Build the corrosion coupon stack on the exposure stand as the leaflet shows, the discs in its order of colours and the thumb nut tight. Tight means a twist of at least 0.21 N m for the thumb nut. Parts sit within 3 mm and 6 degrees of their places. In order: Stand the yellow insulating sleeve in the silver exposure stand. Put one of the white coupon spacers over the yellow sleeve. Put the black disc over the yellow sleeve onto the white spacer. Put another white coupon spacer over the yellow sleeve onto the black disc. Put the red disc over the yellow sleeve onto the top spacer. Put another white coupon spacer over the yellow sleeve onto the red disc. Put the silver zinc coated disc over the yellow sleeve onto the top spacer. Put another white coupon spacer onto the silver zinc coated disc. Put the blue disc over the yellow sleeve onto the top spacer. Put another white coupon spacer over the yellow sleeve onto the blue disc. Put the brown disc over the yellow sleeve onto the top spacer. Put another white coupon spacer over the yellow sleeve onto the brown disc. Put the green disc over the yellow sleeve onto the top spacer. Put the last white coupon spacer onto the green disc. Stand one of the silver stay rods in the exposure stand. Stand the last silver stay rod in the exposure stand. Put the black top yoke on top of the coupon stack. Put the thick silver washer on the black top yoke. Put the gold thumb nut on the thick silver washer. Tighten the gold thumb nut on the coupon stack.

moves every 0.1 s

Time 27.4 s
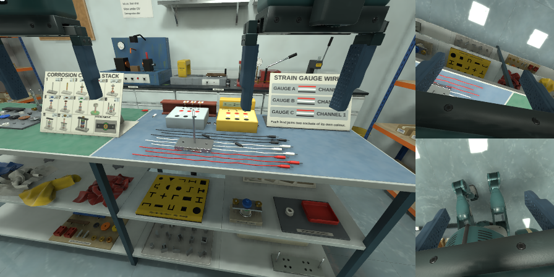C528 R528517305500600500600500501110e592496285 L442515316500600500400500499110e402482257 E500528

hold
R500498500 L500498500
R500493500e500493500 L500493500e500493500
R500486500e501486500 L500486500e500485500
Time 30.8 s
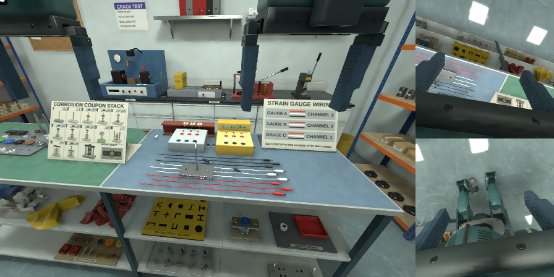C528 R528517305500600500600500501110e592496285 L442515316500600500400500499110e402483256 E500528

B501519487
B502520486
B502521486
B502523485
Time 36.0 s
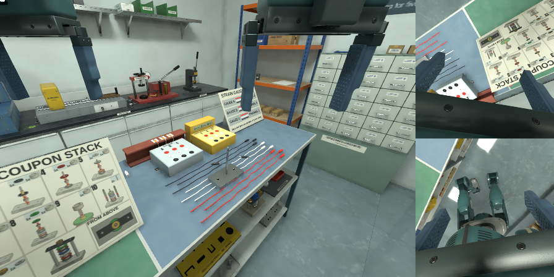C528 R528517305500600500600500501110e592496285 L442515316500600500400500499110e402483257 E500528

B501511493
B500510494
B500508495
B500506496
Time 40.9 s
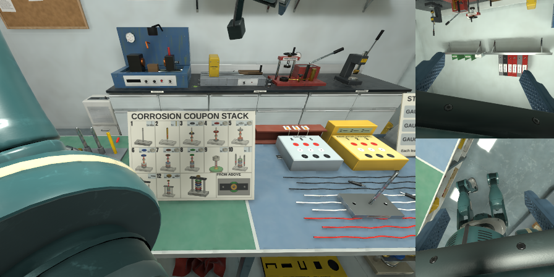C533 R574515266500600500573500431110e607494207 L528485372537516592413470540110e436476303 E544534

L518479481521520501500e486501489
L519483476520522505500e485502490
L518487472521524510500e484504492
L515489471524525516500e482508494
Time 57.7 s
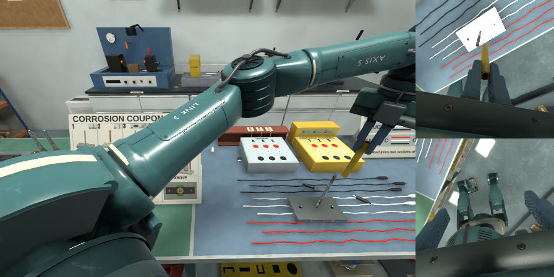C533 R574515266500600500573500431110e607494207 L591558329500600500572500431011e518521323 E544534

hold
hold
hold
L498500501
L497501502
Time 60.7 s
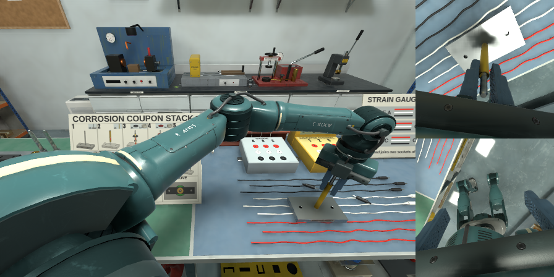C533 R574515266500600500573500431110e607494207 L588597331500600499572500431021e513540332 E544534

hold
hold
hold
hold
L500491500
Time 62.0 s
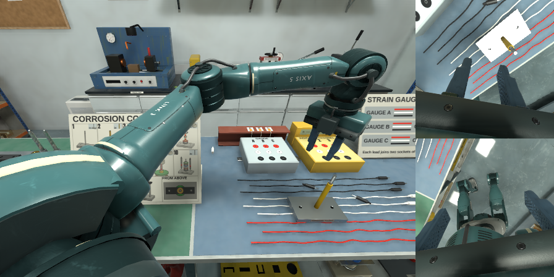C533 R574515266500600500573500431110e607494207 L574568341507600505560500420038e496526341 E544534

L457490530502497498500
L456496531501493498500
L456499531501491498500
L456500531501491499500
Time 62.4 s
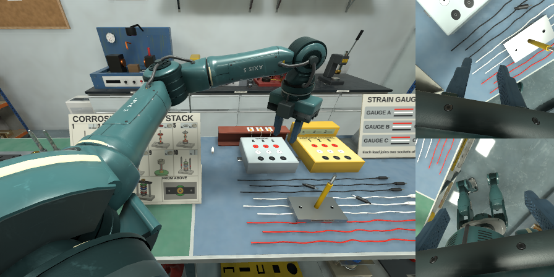C533 R574515266500600500573500431110e607494207 L554565354510599509567500426038e475527347 E544534

L456500531502491499500
L456500531502491499500
L456499531501491499500
L456499531501491499500e462502497
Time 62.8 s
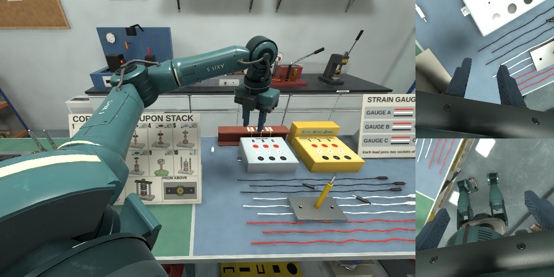C533 R574515266500600500573500431110e607494207 L534565368511599512577500436038e457529348 E544534

L456499531502491499500
L455499531502491499500
L455500531502490499500
L455500530502490500500
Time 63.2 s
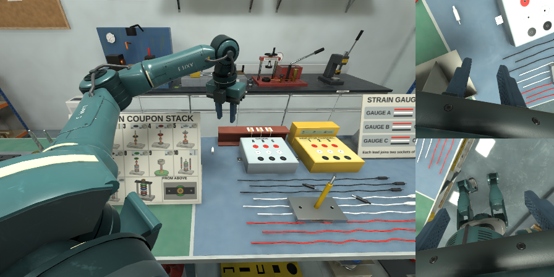C533 R574515266500600500573500431110e607494207 L514565382511598517585499447038e441531346 E544534

L455500529502490500500
L454500528502490499500
L452501526502490499500
L451501524502489500500
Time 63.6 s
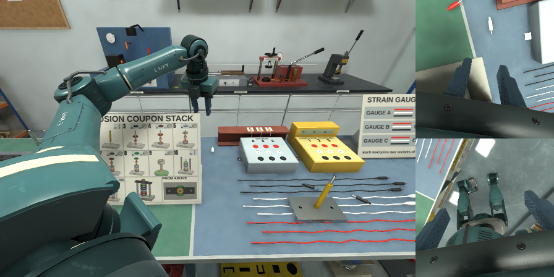C533 R574515266500600500573500431110e607494207 L493565394509597521592499461038e430534341 E544534

L451501522502489500500
L450502520502489500500
L448502519502488500500
L448502516502487500500
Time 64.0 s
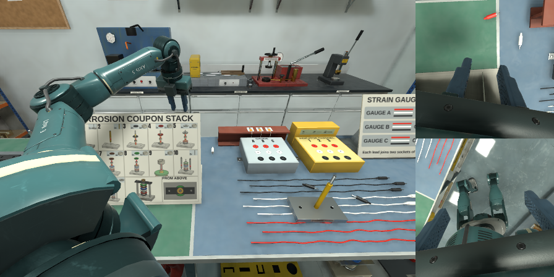C533 R574515266500600500573500431110e607494207 L471566403506597525598500478038e420537336 E544534

L448502514503487500500
L447503512502487500500
L446504510502487500500
L446504508502486500500
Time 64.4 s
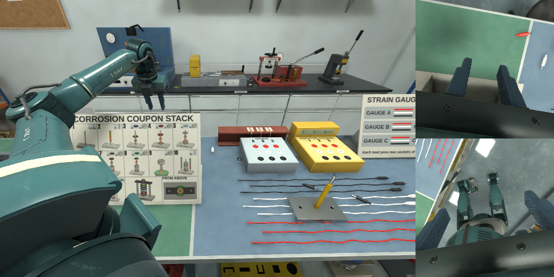C533 R574515266500600500573500431110e607494207 L447567409501596529600500498038e413539330 E544534

L446504505502486501500
L445504503502486501500
L446504502501486500500
L446505501501485500500e490506491
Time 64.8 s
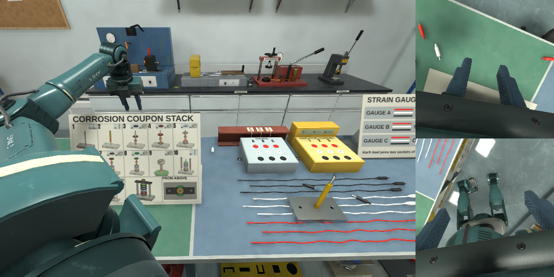C533 R574515266500600500573500431110e607494207 L422569410494595530598500520038e407541325 E544534

Re500502501 L446506499502485501500e492508491
L445506496502485501500
L446507494502485501500
L446509491501484502500
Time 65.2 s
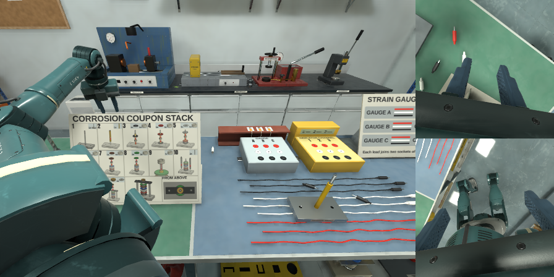C533 R574515266500600500573500431110e607494207 L398572409487595530591499542038e403543321 E544534

L447510489502483502500
L449511485502483501500
L450512482502483501500e491506486
L451514479502482502500e491508486
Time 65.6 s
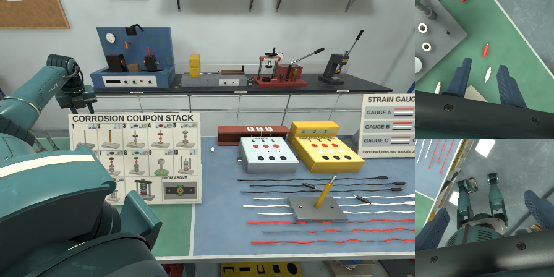C533 R574515266500600500573500431110e607494207 L375577402478594527577500564038e399545315 E544534

L453516476502482503500e490508483
L455517472502482503500e489508481
L457517469502482503500e489508480
L460518467502482503500e489507479
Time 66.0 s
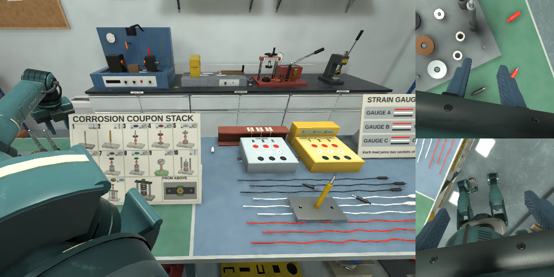C533 R574515266500600500573500431110e607494207 L354585390467592522556500583038e395549307 E544534

L462519466502482503500e491509478
L464520463501482503500e492509478
L466521462501482503500e493509479
L466521461501483503500e494509480
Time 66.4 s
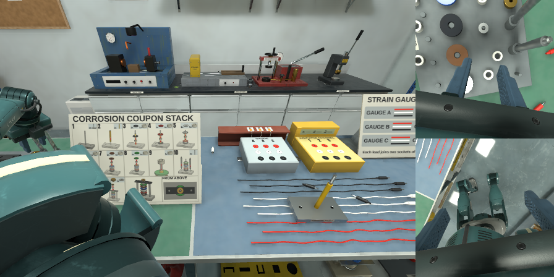C533 R574515266500600500573500431110e607494207 L338594373458590513531500595038e391552297 E544534

L465521461501483503500e496508482
L465520461500482504500e497505488
L467520462500483504500e498506491
L468519463500485503500e500507492
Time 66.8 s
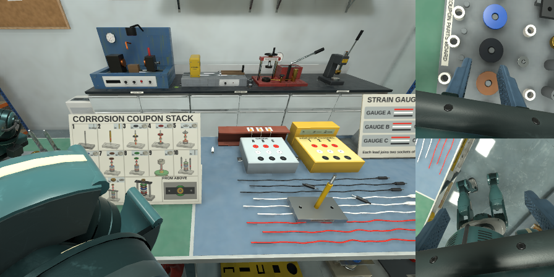C533 R574515266500600500573500431110e607494207 L323604356452588502504500600038e390556291 E544534

L471518466500488502500
L478513474500493501500
L485509483
L492504492
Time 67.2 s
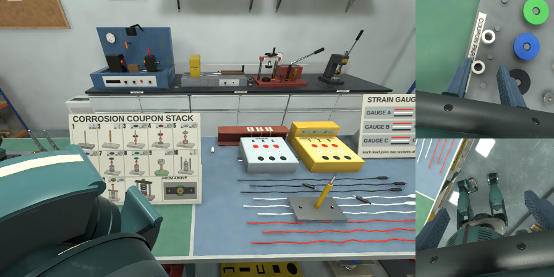C533 R574515266500600500573500431110e607494207 L313610344451587496492500600038e390557290 E544534

L498501498
hold
hold
L500504499
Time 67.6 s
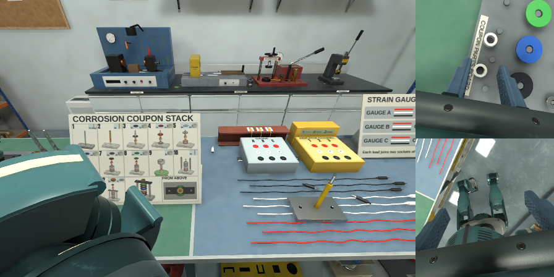C533 R574515266500600500573500431110e607494207 L313610343450587496493500600038e390557289 E544534

L500510499
L500515498
L500518499
L500516499
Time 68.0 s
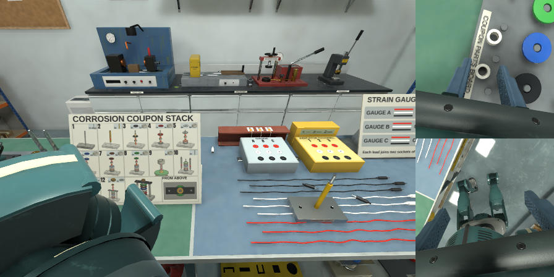C533 R574515266500600500573500431110e607494207 L313616343450587496493500600038e390560290 E544534

L500511500
L500506500
hold
hold
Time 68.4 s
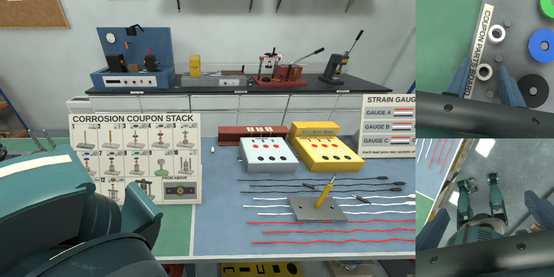C533 R574515266500600500573500431110e607494207 L313619343450587496493500600038e391561290 E544534

L500500500500500500476
hold
hold
hold
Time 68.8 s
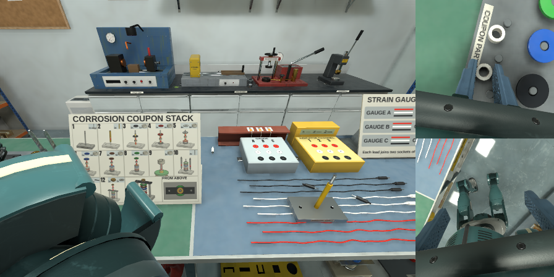C533 R574515266500600500573500431110e607494207 L313619343450587496493500600023e391561291 E544534

hold
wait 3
L500491500
L500481500
L500468500e497490493
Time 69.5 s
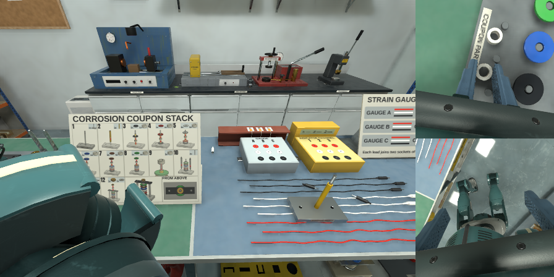C533 R574515266500600500573500431110e607494207 L313615343450587496493500600023e390559289 E544534

L502458501
L508454507500502500500
L515455514500506500500
L523461522500510500500
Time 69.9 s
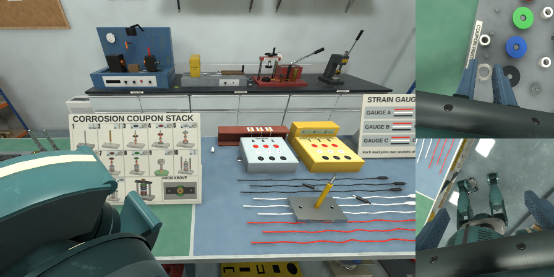C533 R574515266500600500573500431110e607494207 L316596346450587499497500600023e388552286 E544534

L530468528500512500500
L534471532500514500500e500494503
L535472532499514500500e501494508
L535473532500514500500e501493511
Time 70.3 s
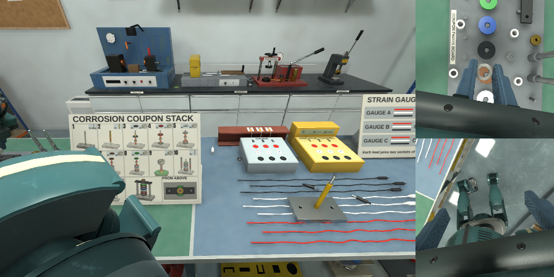C533 R574515266500600500573499431110e607494207 L330582359451587509517500598023e388548287 E544534

L535473532500514500500e502492513
L536474531500515500500e503494513
L538476530500515500500
L541478529500515499500
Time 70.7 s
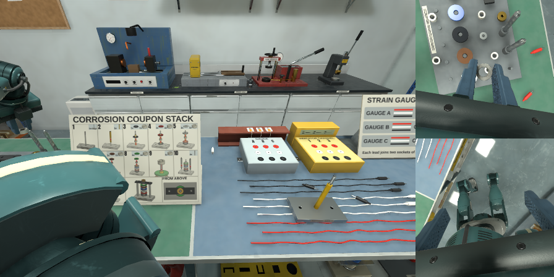C533 R574516266500600500573500431110e607494207 L346571373454586520539500592023e389545293 E544534

L544481528500515499500
L546484526500515500500e505499516
L547487524500515500500
L548490521500514500500
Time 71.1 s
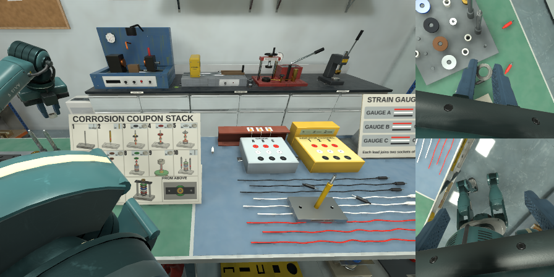C533 R574515266500600500573500431110e607494207 L367562385459586530559500580023e391543299 E544534

L548493518500514500500
L540496514500512500500
L531498510500509499500
L523499507500506499500
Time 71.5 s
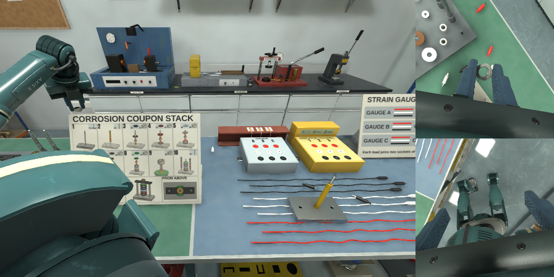C533 R574515266500600500573500431110e607494207 L385560391465586537573500569023e392542303 E544534

L520500505500505500500e503503505
L528500506500508500500e503503506
L539500509500511500500e505500510
L548500510500513500500e507499514
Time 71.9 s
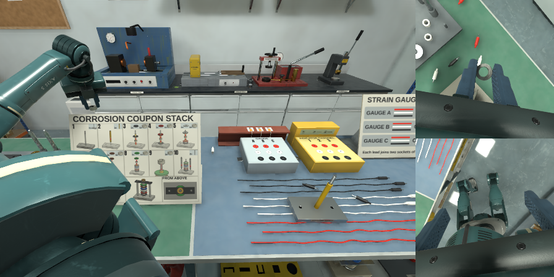C533 R574515266500600500573500431110e607494207 L398560395470586541581500559023e394543307 E544534

L553500509500514499500
L555500507500515499500
L555499505500515500500
L555499503499515500500
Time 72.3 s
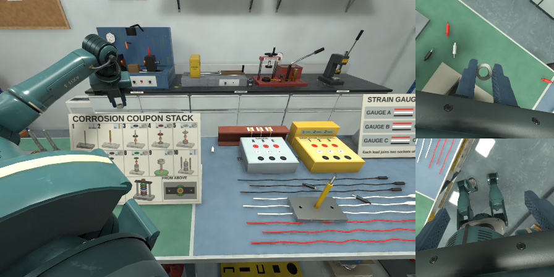C533 R574515266500600500573500431110e607494207 L422559398480586547592500540023e398541313 E544534

L555500502499515499500
L555500500500515499500
L555500498500516500500
L555500497500516500500
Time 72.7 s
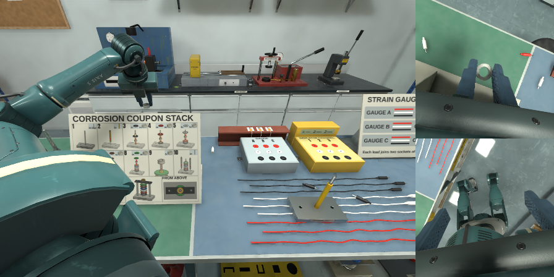C533 R574515266500600500573500431110e607494207 L446559398491586550599500517023e403540321 E544534

L556500497500515499500
L556500497500515499500
L555500496500515500500
L555500495500515500500
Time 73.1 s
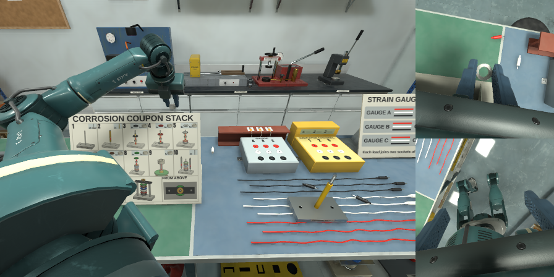C533 R574515266500600500573499431110e607494207 L471559397503586550600500494023e412539330 E544534

L555500493499515500500
L554501491499514500500e526495518
L553502489500512499500e526495516
L553502486500511499500e529495516
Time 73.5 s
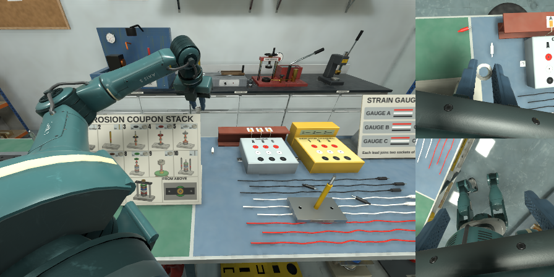C533 R574516266500600500573500431110e607494207 L496560393513587548596500473023e424538339 E544534

L552502483500510500500
L551503480500509500500
L549505478500508499500
L548505476500506499500
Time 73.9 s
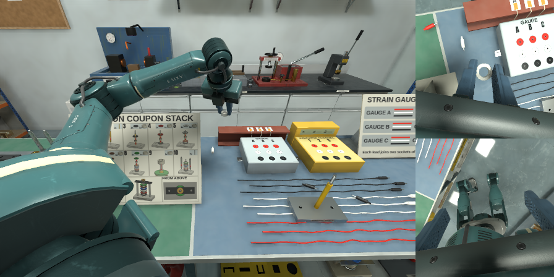C533 R574515266500600500573500431110e607494207 L519561385520587545592500460023e438537345 E544534

L547504473500505500500
L545505471500504500500
L543507469500503500500e537497506
L542507468500502500500e537496504
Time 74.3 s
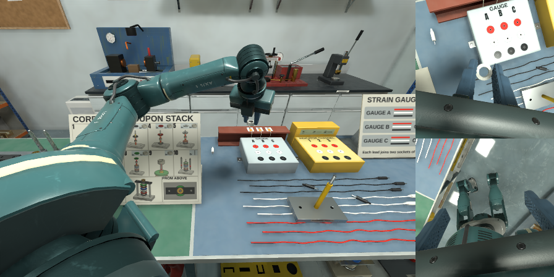C533 R574516266500600500573499431110e607494207 L539564372523587544589500454023e454537349 E544534

L542507467500502499500e541496501
L542507467
L541507467500501500500
L541509467
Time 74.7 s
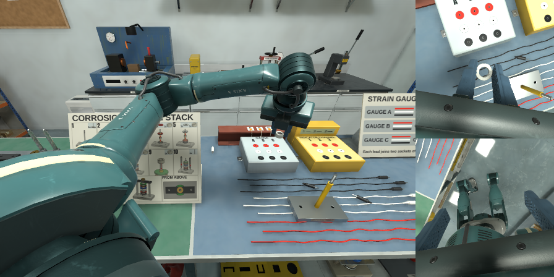C533 R574514266500600500573500431110e606494207 L558566357524587544588500453023e473535349 E544534

L541512467501501500500
L540514467
L539516468500501499500
L537517470
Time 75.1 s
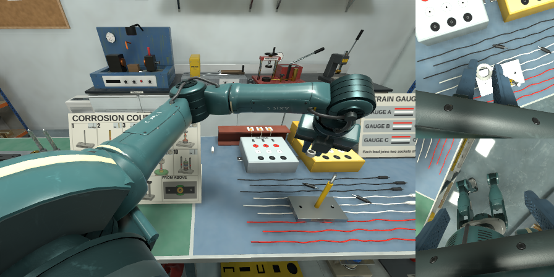C533 R574514266500600500573499431110e606494207 L576572343524587544588500452023e493536344 E544534

L534517473
L526514479
L517510486
L508505493
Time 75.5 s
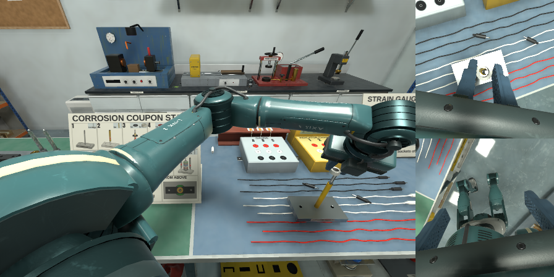C533 R574515266500600500573500431110e606494207 L588578333524587544587500451023e505539337 E544534

hold
L500500500500501500500
hold
hold
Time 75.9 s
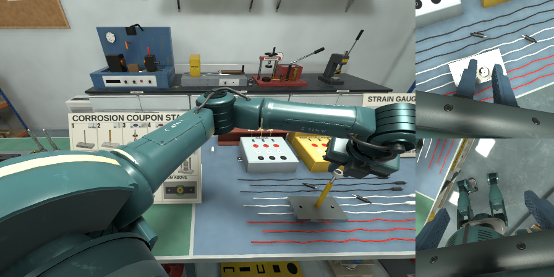C533 R574515266500600500573500431110e607494207 L588579333525587543587500451023e506539337 E544534

L500506501
L500514501
L500519501
L500520500
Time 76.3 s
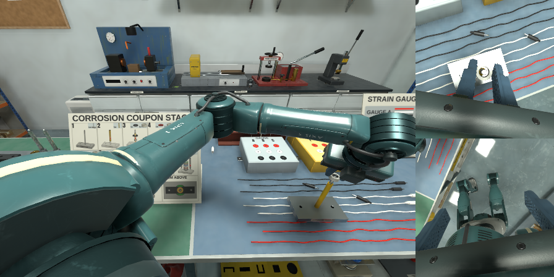C533 R574515266500600500573500431110e607494207 L588584333525587543587500451023e505542337 E544534

L500517500
L500516500
L500521500
L500528500
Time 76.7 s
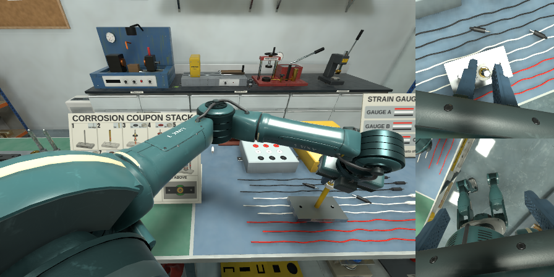C533 R574514266500600500573500431110e607494207 L588592333525587543587500451023e505546337 E544534

L500533500
L500535499
L500535499
L499532500
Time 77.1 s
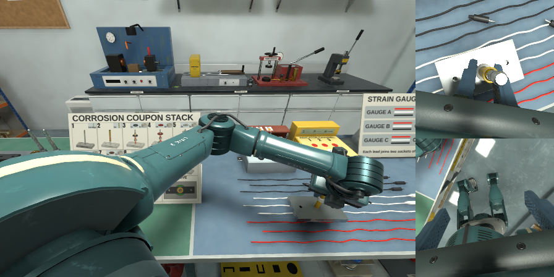C533 R574514266500600500573500431110e607494207 L589608333524587543587500451023e505554336 E544534

L499524500
L500516500500500500515
L500508500500500500513
hold
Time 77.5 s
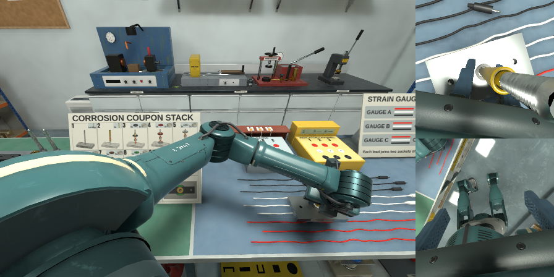C533 R574515266500600500573500431110e606494207 L588615333524587544587500451032e505558335 E544534

hold
hold
hold
L500491500
L500480500
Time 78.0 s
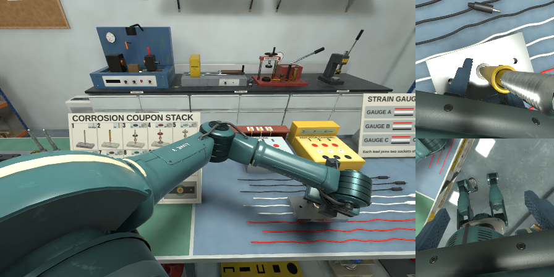C533 R574515266500600500573500431110e606494207 L588614333524587543587500451036e505557335 E544534

L501467501e499481504
L501456501e500475504
L500450500e501474503
L499447501e500472503
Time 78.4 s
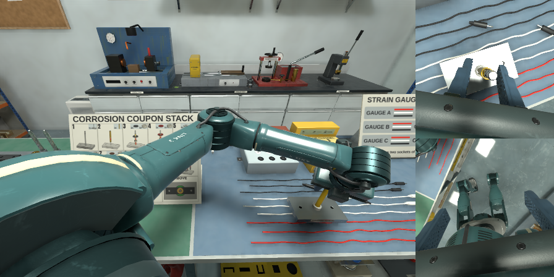C533 R574515266500600500573500431110e607494207 L588597333525587543587500451036e505548337 E544534

L495447505e495473505
L489450509500501500500
L480457517500503500500
L471467524500505500500
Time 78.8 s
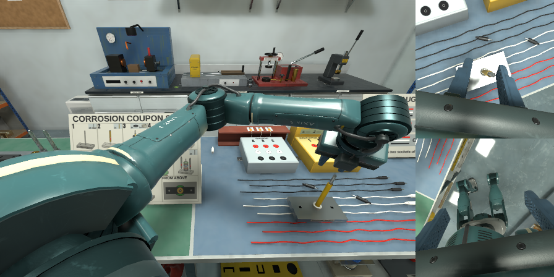C533 R574515266500600500573500431110e607494207 L583575337526586543586500449036e499537341 E544534

L464478529499505501500
L461486531499505501500
L460492532500506500500
L459494533500506500500
